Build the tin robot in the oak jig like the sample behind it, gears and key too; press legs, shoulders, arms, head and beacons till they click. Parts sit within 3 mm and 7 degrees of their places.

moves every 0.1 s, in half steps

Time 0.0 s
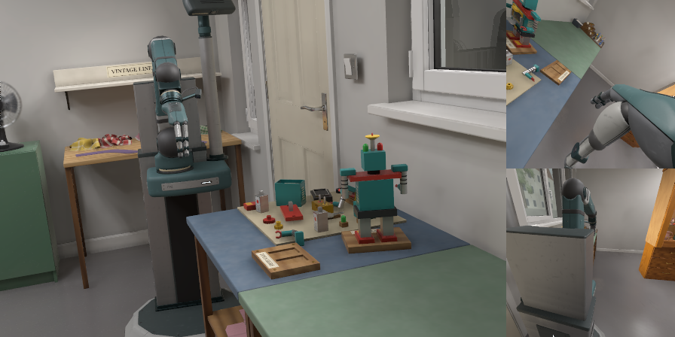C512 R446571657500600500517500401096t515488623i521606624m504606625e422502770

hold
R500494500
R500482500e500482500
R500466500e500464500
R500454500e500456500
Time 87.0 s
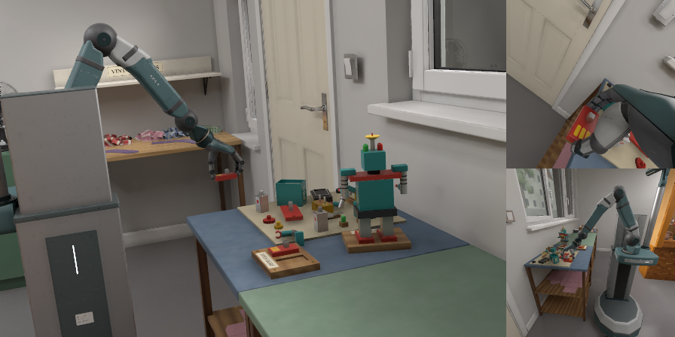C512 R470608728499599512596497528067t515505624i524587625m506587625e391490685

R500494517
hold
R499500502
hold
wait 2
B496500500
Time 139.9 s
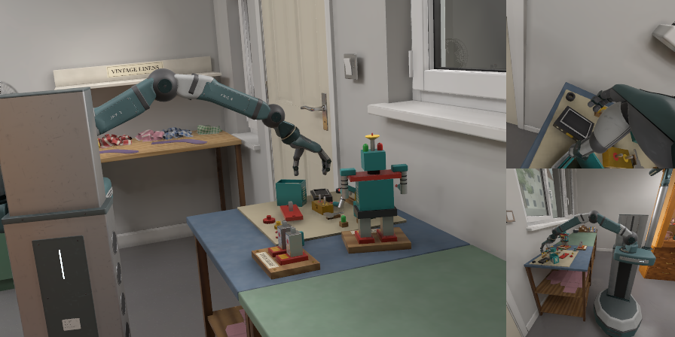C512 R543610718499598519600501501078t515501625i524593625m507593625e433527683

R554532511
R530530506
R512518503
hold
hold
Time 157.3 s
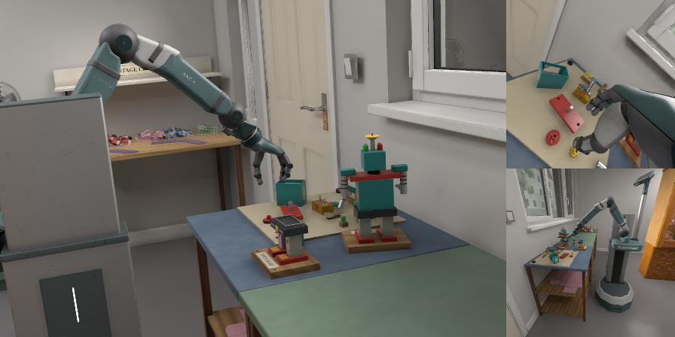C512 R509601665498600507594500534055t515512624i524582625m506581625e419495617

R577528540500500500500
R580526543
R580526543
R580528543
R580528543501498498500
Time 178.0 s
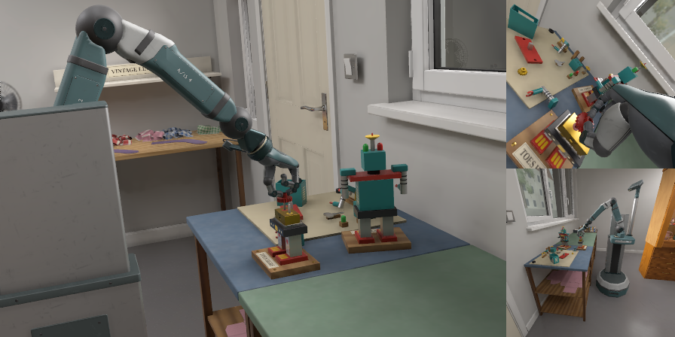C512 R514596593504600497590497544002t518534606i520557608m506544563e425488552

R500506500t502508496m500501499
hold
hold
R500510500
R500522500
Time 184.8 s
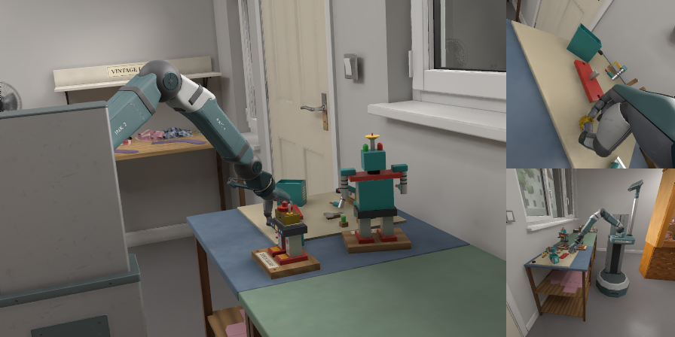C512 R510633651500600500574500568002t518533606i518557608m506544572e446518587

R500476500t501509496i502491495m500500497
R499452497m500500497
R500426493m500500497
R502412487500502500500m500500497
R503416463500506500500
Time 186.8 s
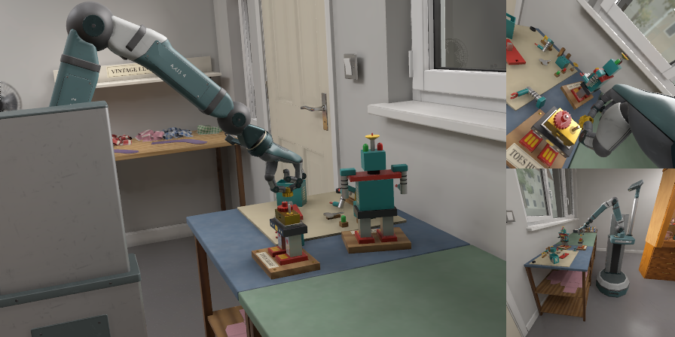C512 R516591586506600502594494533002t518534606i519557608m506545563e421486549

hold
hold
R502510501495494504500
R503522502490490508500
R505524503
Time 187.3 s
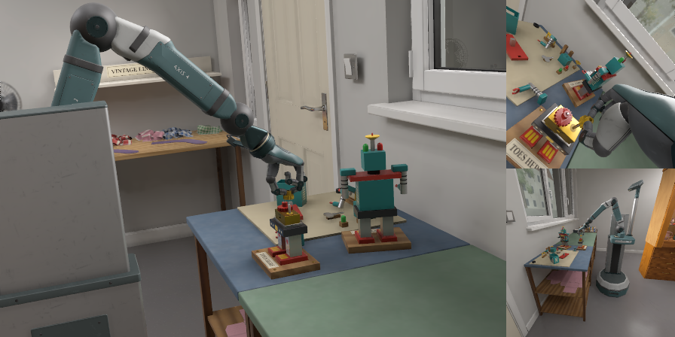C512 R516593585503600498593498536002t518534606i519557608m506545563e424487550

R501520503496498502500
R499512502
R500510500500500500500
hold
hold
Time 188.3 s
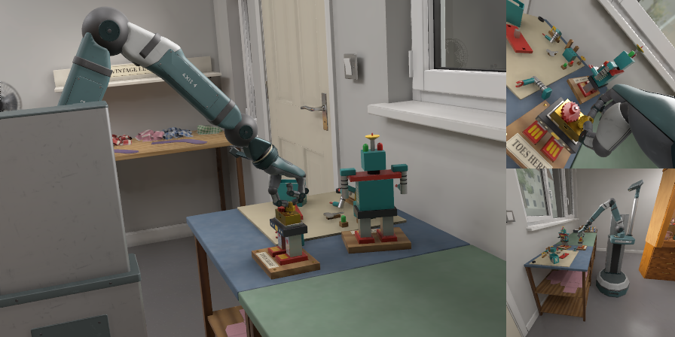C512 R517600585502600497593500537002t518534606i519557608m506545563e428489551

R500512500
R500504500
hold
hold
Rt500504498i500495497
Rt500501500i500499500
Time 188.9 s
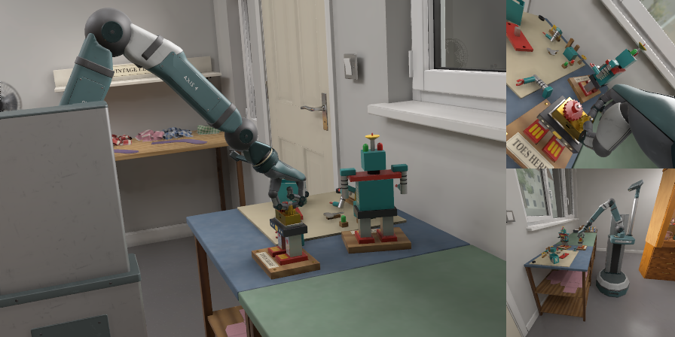C512 R517602585502600497593499537002t518534606i519557608m506545563e429489552

Rt500498500i500502500
Rt500495502i500504500
Rt500493501i500508500m500499503
Rt499494500i499507500m500500506
Rt499498499i499504500m500500506
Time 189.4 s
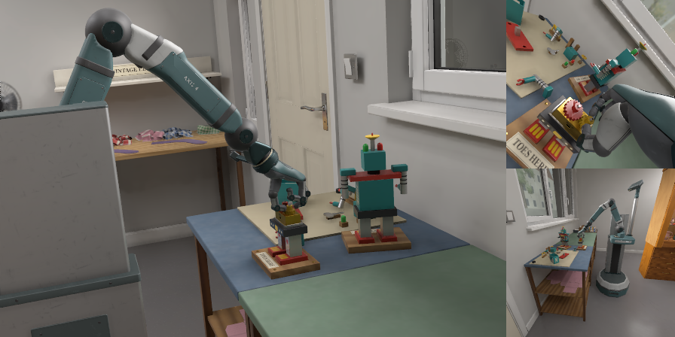C512 R517602585502600497593499537012t518527607i518564608m506544566e429489552

Rt499501499m500500506
R500488500m500500505
R500470500t500502500m500499504
R500460500m500500503
R498462499
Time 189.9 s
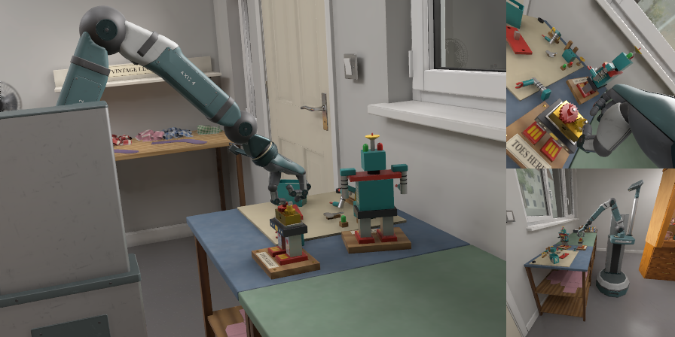C512 R516597585502600497593499537011t517529607i518565608m506543573e426488551

R500472500
hold
hold
R500500500
hold
Rt500499501i500501502m500500501
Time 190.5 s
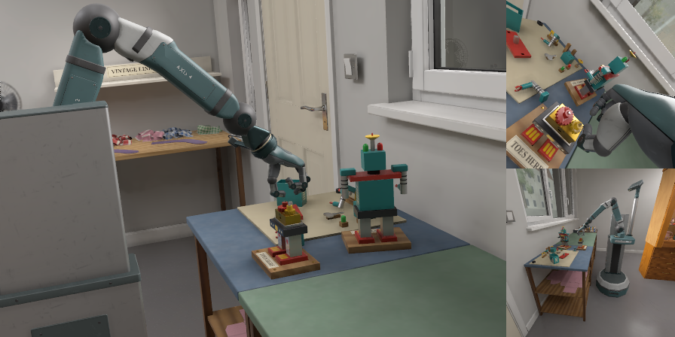C512 R516593585502600497593499537011t517529607i518565608m506544574e424487550

Rt501493509i499509511m499501512
Rt501479517i501524517m498509532
Rt500468516i504532514m499537547
Rt498467507i506529504m501561537
Rt497479500i506515499m502551519
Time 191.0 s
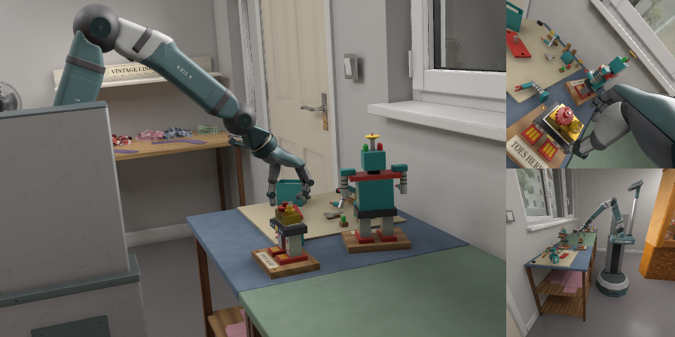C512 R516593585502600497593499537075t518498625i521600626m504576623e424487550

Rt498490498i503506498m502530502
hold
hold
hold
hold
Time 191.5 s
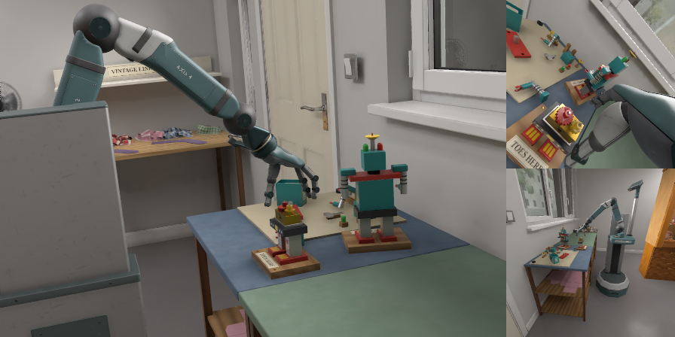C512 R516593585502600497593499537096t515488623i523603625m506606625e424487550

R506498531497490498500t500514501i501492500m500490500
R513496562495480497500t500516501i501490500m500487500
R518494583493474495500t500514501i500490500m500487501
R519494593493472493500t499505500i500498499m500495500
R520494598493470493500t499502500i500496500m500495500
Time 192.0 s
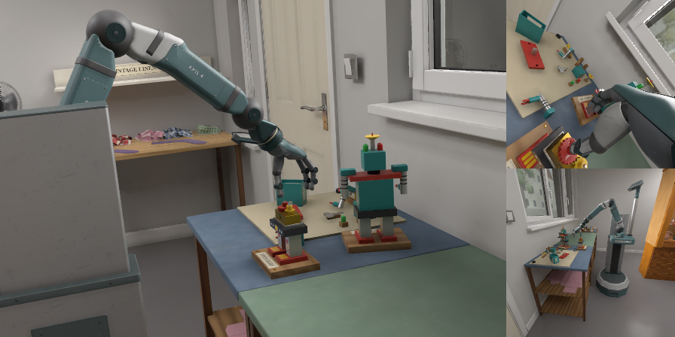C512 R521592604507599492583498555073t515504625i524592625m506592625e429490556

R520496601493470493500t500510500
R518500602493472493500t500501500
R518504602493474493500t501511500i500495500m500495500
R519510600494474491500t500496500i500499500m500499500
R517516599494474491500
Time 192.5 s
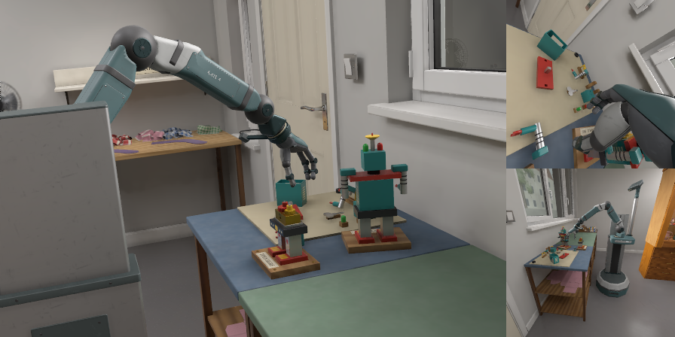C512 R527593630516598488566498575062t515510625i524587626m506587625e437498568

R518518597494476491500i500502500
R518518597494476491500m500501500
R518518597494478491500
R518518597496478492500
R516518593496478492500
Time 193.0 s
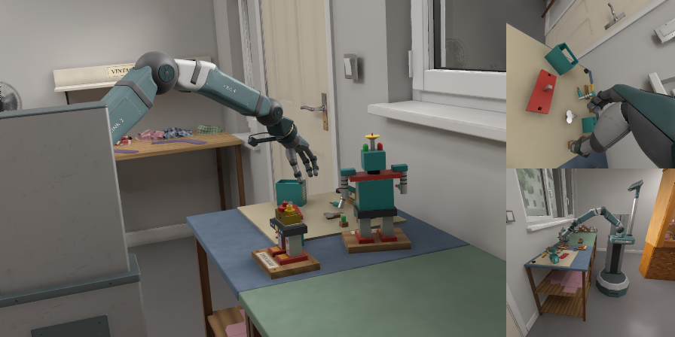C512 R533598656526596486548500588068t515506625i524588626m506588625e445513582

R516518586496480492500
R514514568497484493500
R508508549499490494500
R503504524501494496500
R500502507
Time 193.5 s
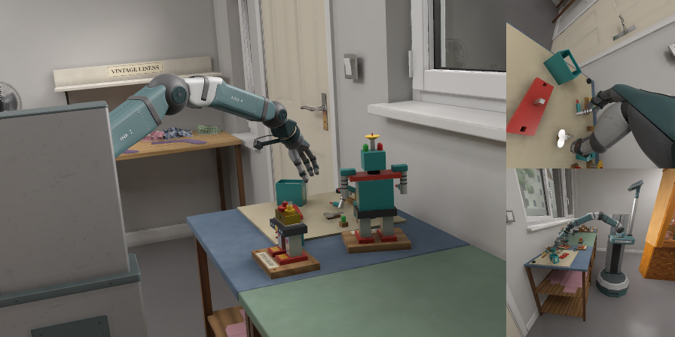C512 R536601670532594487538500592068t515506625i524588626m506588625e449526591

hold
hold
hold
B501500499
B508500499
B521500500
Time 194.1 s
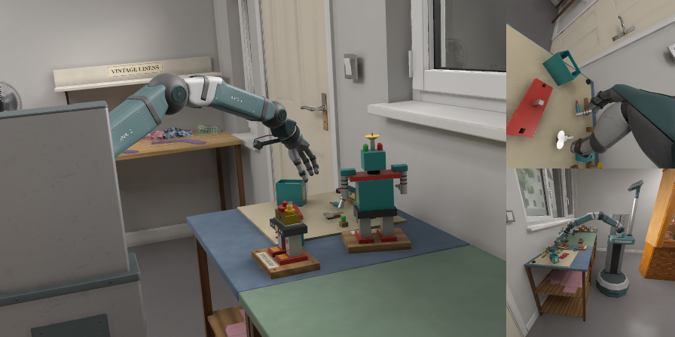C512 R536600671532594487538500592068t515506625i524588626m506588625e449526592

B536500500
B548500500
B555500499
B558500499
B555500500
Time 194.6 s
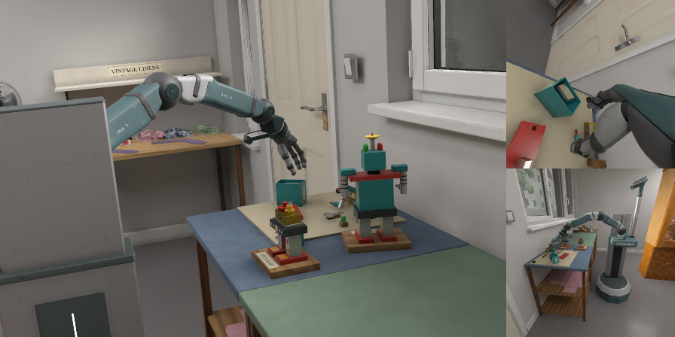C512 R528601698532594487538500592068t515506625i524588626m506588625e442526616

B549500500
B539500500
B525500499
B510500500
hold
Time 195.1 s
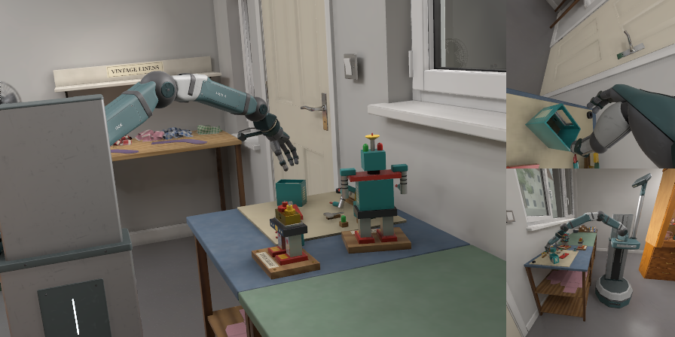C512 R524601712532594487539500592068t515506625i524588626m506588625e437526633

hold
hold
hold
hold
R498524499
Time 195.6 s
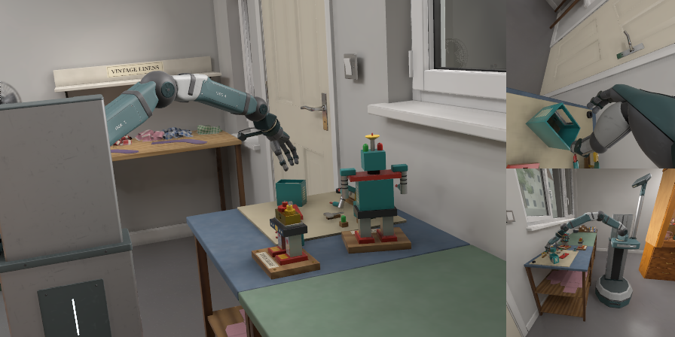C512 R524601712532594487539500592068t515506625i524588626m506588625e437526633

R497548498
R497558498502502501500
R499554497
R501540498
R500530500
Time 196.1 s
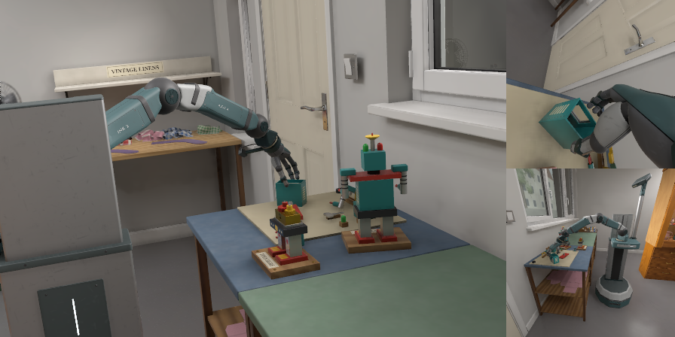C512 R523614712531594487539499592068t515506625i524588626m506588625e439530635

R498516499
hold
hold
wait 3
R499498502
hold
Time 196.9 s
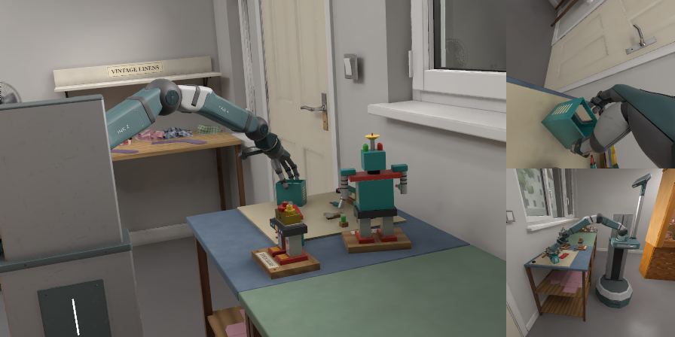C512 R523616712531594487539499592068t515506625i524588626m506588625e439531635

R499500502
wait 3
Rt500504500i500496500m500495500
hold
Ri500496500m500495500
Rt500504500i500496500m500495500
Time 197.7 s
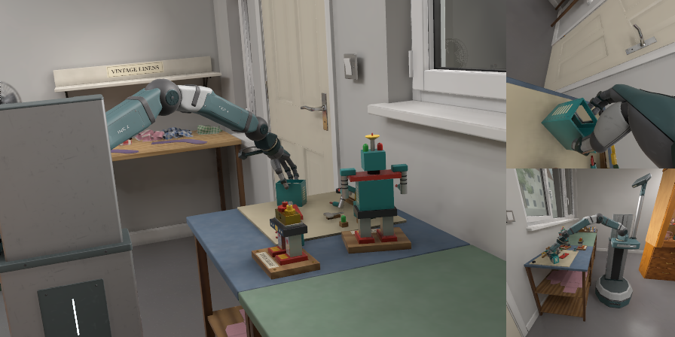C512 R523616712531594487539499592060t515509625i524584626m506583625e439531635

Rt500504500i500496500m500495500
Ri500495500m500495500
Rt500504500i500495500m500495500
Rt500504500i500495500m500495500
Rt500499500i500495500m500501500
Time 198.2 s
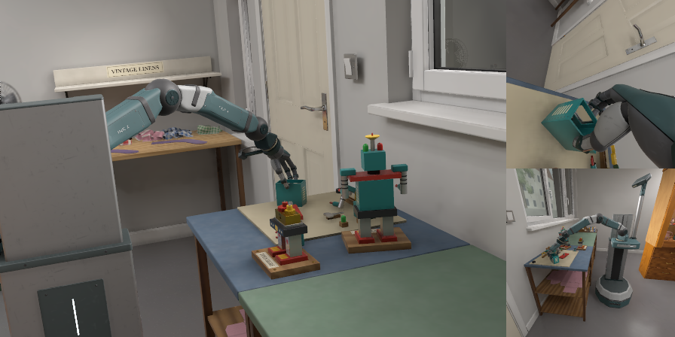C512 R523616712531594487539499592051t515512625i524578626m506578626e439531635

Rt500501500i500499500m500499500
Rt500508499i500498499m500497499
Rt501515498i499495499m500493498
Rt501518498i499493499m500492498
Rt501516498i499492499
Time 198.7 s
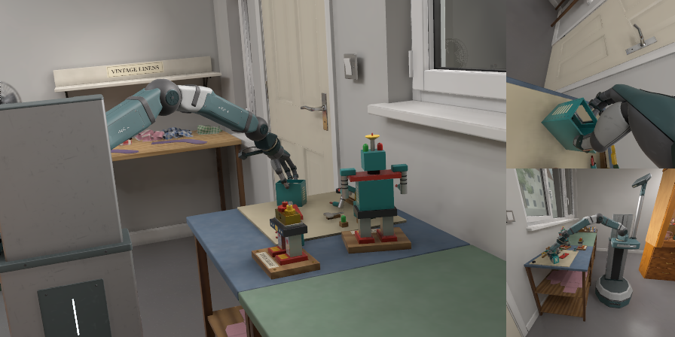C512 R523616712531594487539499592048t515514624i524577625m506577625e439531635

R500492500t501516498i499491499m500491498
R500478500
R500470500
R500470500
R500480500
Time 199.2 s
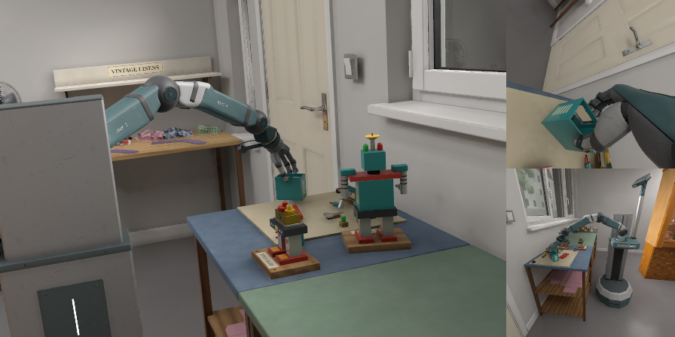C512 R523610712532594487539499592048t516514624i524577625m507577625e438529634

R500490500
hold
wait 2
R500496500
R500486500e500488500
R500472500e500472500
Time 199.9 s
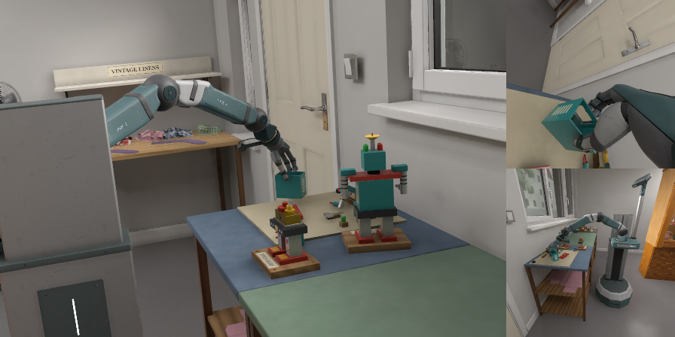C512 R523608712531594487539499592048t516514624i524577625m507577625e438527634

R498460499e500460500
R498452499e498456499
R500450500e498458499
R500458500e500462500
R500464500e502464501
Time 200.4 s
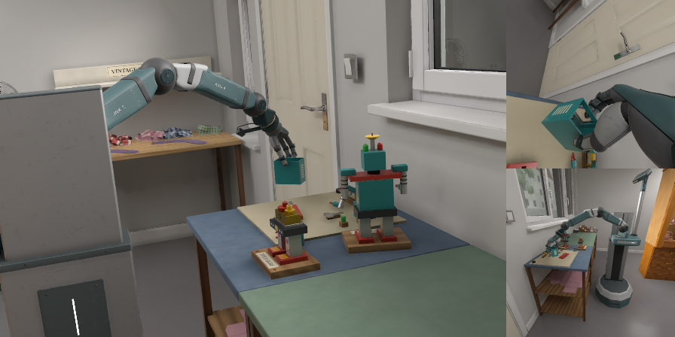C512 R523596712532594487539499592048t516514624i524577625m507577625e437516634

R500462500e502462501
R500460500e500460500
R500460500e500460500
R500460500e500460500
R500460500e500460500
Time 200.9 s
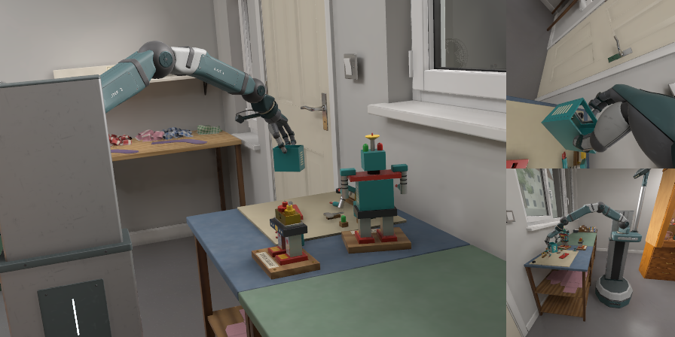C512 R523585712531594487539499592048t516514624i524577625m507577625e437506634

R498460499e500460500
R498462499e500462500
R500464500t500517498i500492499e502466501
R500472500e503470502
R500486500e503480502
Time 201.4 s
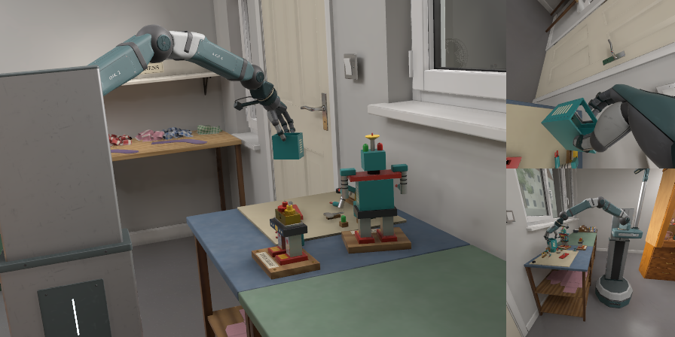C512 R523576712531594487539499592048t515514624i524577625m507577625e438496634

Re502492501
hold
hold
hold
R501496488502508508500
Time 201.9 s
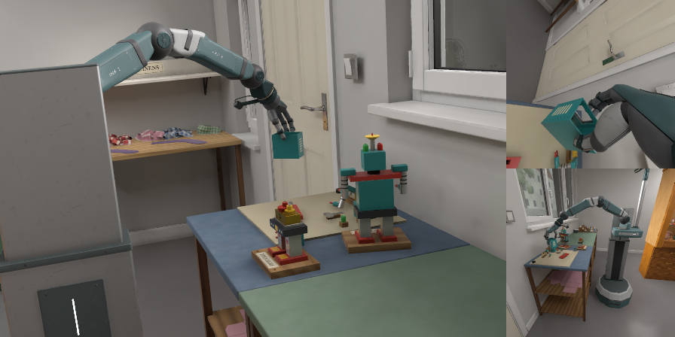C512 R523576711531594487540500592048t515514625i524577625m507577625e438495634

R501496474503518517500
R502496465504524519500
R503496461505528521500
R503496461504530522500
R501496460504530522500
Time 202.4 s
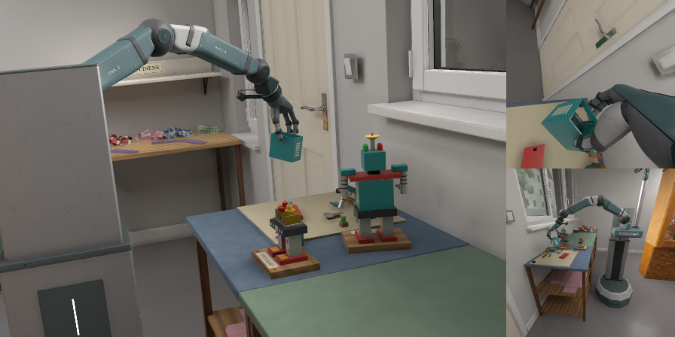C512 R523575702509599486561506579048t515514625i524577625m507577625e439492631

R503496461504532522500
R503496461504532519500
R503496461504530519500
R501496460504532519500
R501496460504532519500
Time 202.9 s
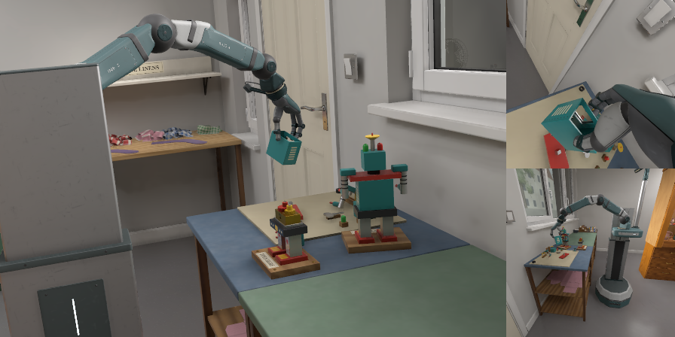C512 R522574691486599491580516558048t515514625i524577625m507577625e441490627

R502496458502532518500
R502498458502532518500
R501498460502532518500
R501498460500532517500t502517497i499492499
R501498460500534517500
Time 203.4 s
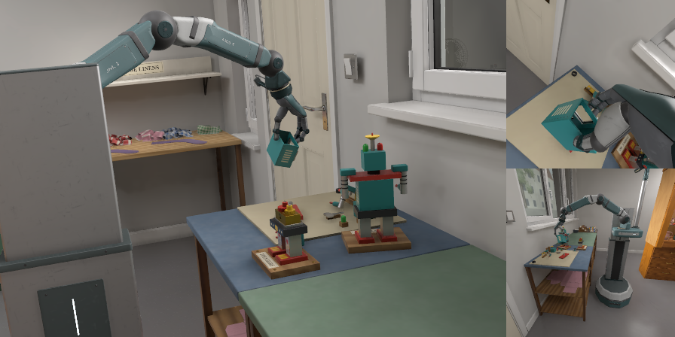C512 R522574681468595500590530531048t515514624i524577625m507577625e443488622

R501498460502534516500
R501496460502534516500
R500496461500534514500
R501498460499532516500
R499498458499534516500
